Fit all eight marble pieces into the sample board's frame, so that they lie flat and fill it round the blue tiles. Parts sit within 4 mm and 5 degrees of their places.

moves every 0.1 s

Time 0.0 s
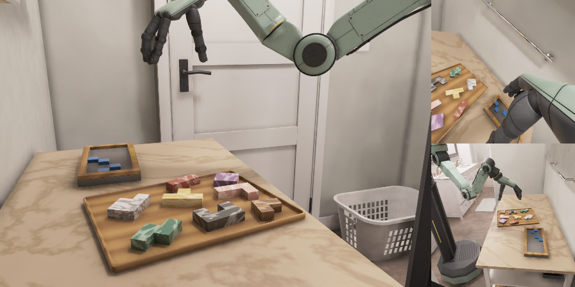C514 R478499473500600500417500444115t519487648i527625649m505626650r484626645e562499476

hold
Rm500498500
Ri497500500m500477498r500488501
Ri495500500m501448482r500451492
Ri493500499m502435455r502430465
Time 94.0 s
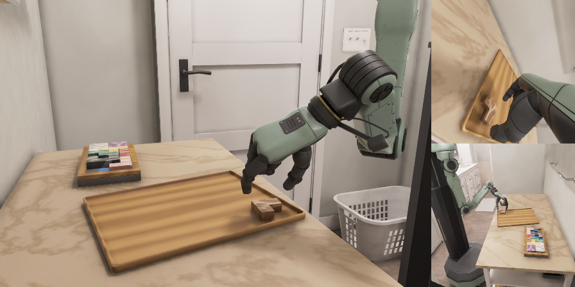C514 R525560411486588545403498474043t519514649i519599650m508552589r486548580e602548461

hold
R500500500500500500500
hold
R500501500
R500505500
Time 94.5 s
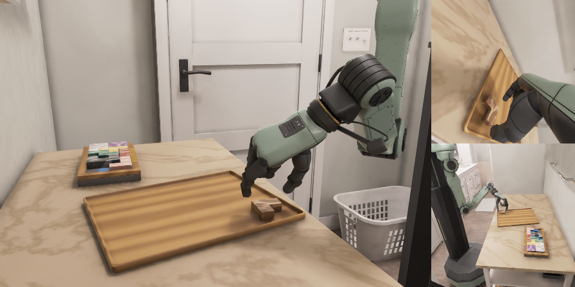C514 R525561411486588545403498475043t519514649i519599650m508552589r486548580e602548461

R500509500
R500511500
R499510500
R496506499
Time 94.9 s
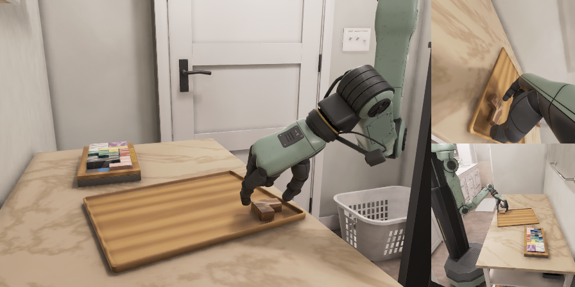C514 R525566411486588545403498475043t519514649i519599650m508552589r486548580e603549463

R493502498
R492500497
R493500498
R494500499
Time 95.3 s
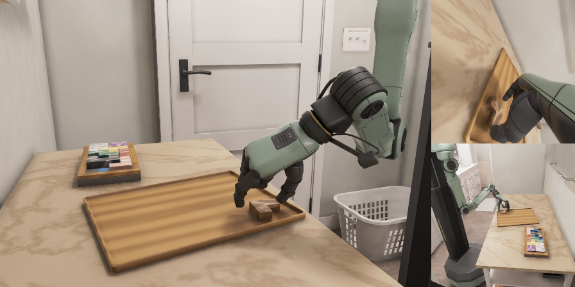C514 R522566410487588545403498475044t519513649i519599650m508552589r486548580e602548461

R496500499
Rt501501500
hold
Rt501502500
hold
R500500500500499500500
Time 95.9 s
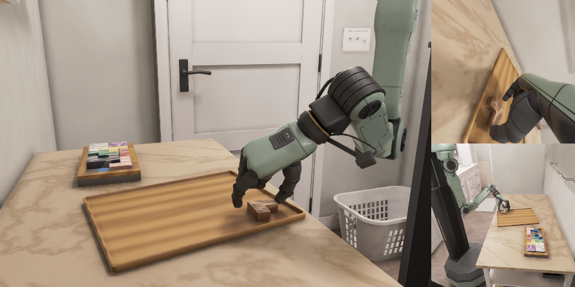C514 R521566409486588545403498475043t519513649i519599650m508552589r486548580e601548460

R502500500
R504500501
R505500501500499500500
R505501502t500502500i500498500
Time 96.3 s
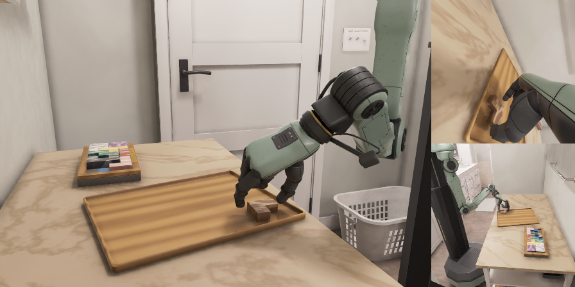C514 R522566409486588545404498474042t520514649i519599650m508552589r486548580e602548461

R503504501t500505500i500495500
R501507500
R500505500t500505500i500495500
Rt500504500i500495500
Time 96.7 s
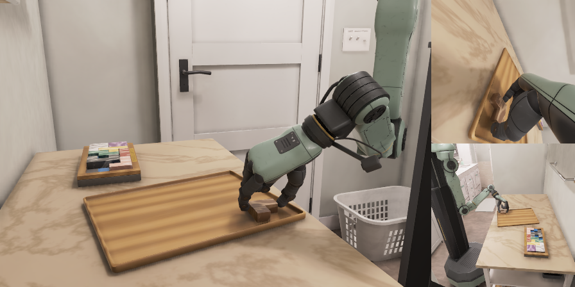C514 R523568410486588545404498473036t520518649i519595650m508552589r486548580e603549463

Ri500495500
Rt500499500i500495500
Rt501512498i502487498m500500499r500500499
Rt502527494i504474494m500500496r500500496
Rt503539489i505465489
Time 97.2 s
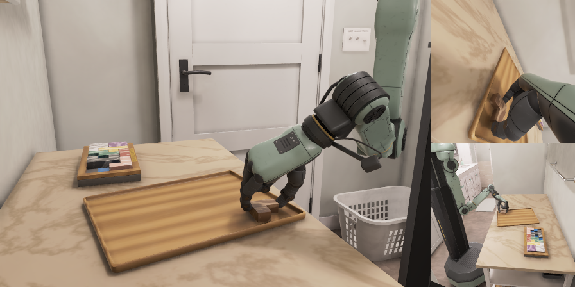C514 R523568410486588545404498473031t520521648i520589650m508552588r486548578e603549463

R500499500m500500496r500500496
R498491501t503539489i506463489m500500496r500500497
R494482503i506463489m500500496r500500497
R482479510m500500496r500501497
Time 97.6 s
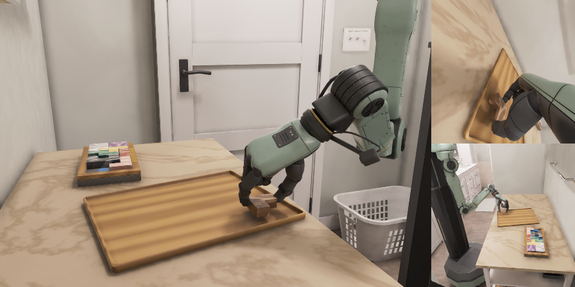C514 R522564410486588545404498473030t520522648i521589650m508552583r486548574e602548461

R469479517m500500496r500501497
R460482522500499500500
R456486524m500500497r500501497
R455489525
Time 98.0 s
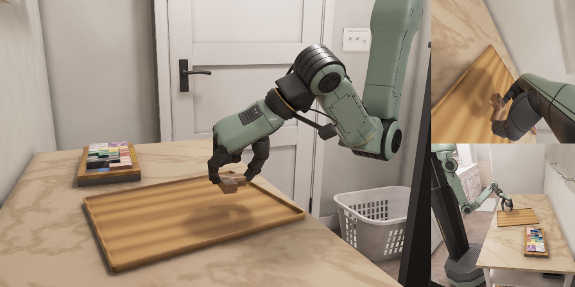C514 R506557419486589544404499472030t520522648i519589650m508552578r486549570e595548457

R455491525m500501498r500501497
R454492525
R453493525m500502498r500502499
R454494524
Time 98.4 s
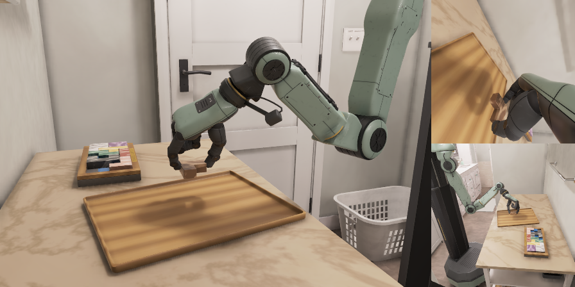C514 R488553429486589544404499472030t520522648i519589650m508553577r486550568e584546454

R454495525
R454496525
R454496525500499501500
R454497525
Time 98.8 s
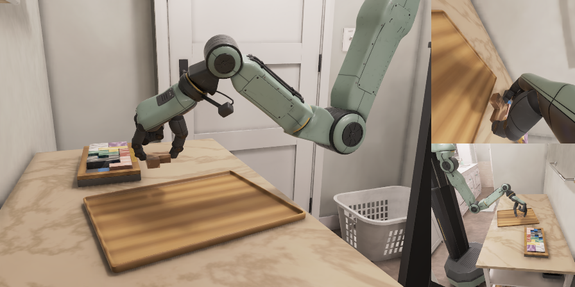C514 R465551442486588545404499472031t520522648i519589650m508554575r486552568e571542454

R453499525
R453500524
R454501524500499502500
R455503524
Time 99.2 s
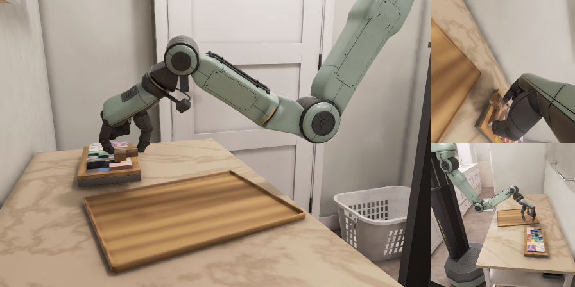C514 R444551453486588545404499472031t520522648i519589650m508554575r486552568e556535457

R457505523
R462507519
R470510515500499501500
R481512510
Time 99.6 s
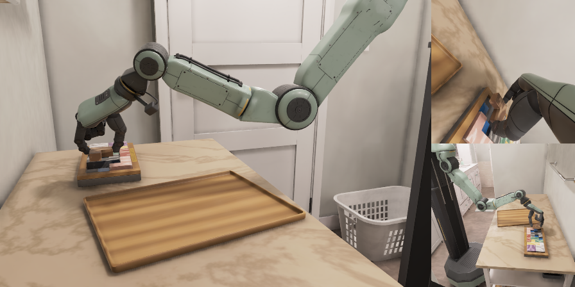C514 R427555463486588545404499471031t520522648i519589650m508554575r486552568e545528460

R491512504
R497508500
hold
hold
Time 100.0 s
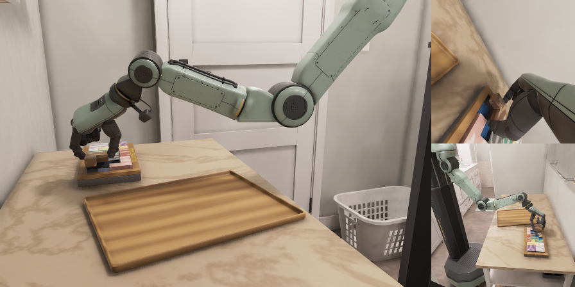C514 R425558464485588545404498471031t520522648i519589650m508554575r486552568e544527460

hold
R500500500
R499501500
R499502500
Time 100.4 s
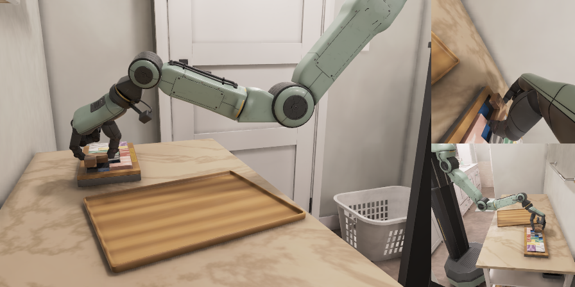C514 R424558464485588545404498471031t520522648i519589650m508554575r486552568e544527460

R500503500
R500504500
R500504500
R501503500
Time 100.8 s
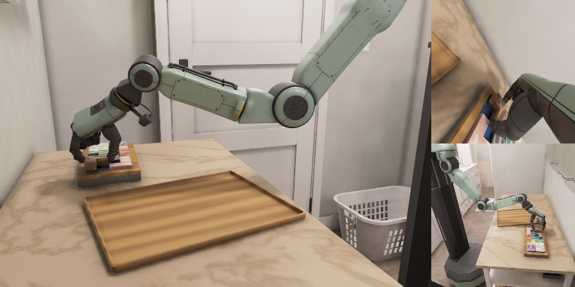C514 R424560464485588545404498471031t520522648i519589650m508554575r486552568e544528460

R501503501
R500502501
R500502501
R500503500
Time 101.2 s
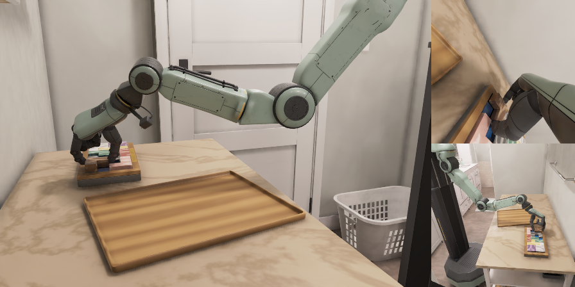C514 R424562464484588545404498471031t520522648i519589650m508554575r486552568e545528461

R500504500
R500502499
hold
R501500499
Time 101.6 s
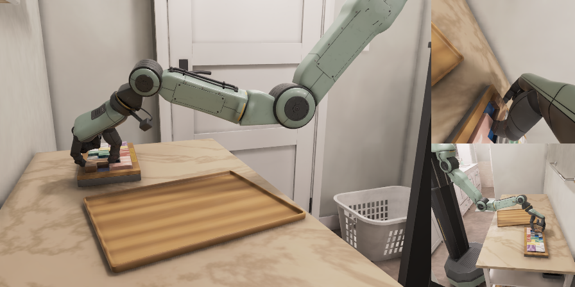C514 R425563464484588545404498471031t520522648i519589650m508554575r486552568e545528460

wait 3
Rt501520496i503481496
R500499500t501500500i500499500
Rt500499500i500501500
R500498500
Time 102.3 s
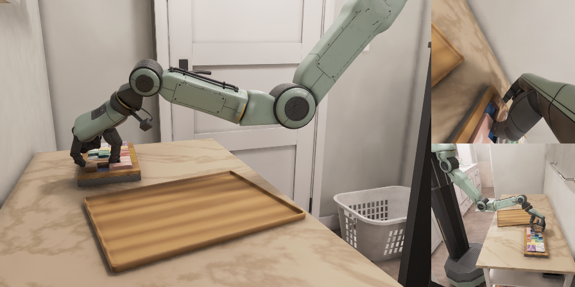C514 R425563464485588545404498471034t520520649i519591650m508554575r486552568e545528460

R500498500t499500500i500501500
R500496500t500499500
R500491500t500495500i500505500m500499504r500498503
R501483500m500499507r500497507
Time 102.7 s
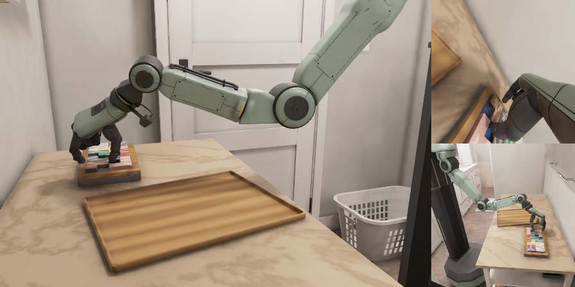C514 R425559464484588545404498471037t520518649i519594650m508554577r486551569e544528460

R505474500t500497500m500500508r500497508
R511468500m500500507r500498507
R521466500500500499500t500501500m500500506r500500505
R529468501t500501500m500499505
